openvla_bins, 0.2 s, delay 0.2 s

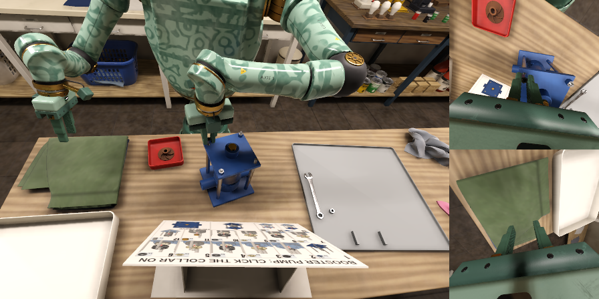R -451 -46 595, -15 82 56, 14 57 -81, 38. L -45 -30 586, -8 58 81, 95 -21 24, 12. Base. Camera 660, 8 -59 -81

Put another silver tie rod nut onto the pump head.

128 128 128 128 128 128 88 128 130 131 126 142 147 1 128 128 128
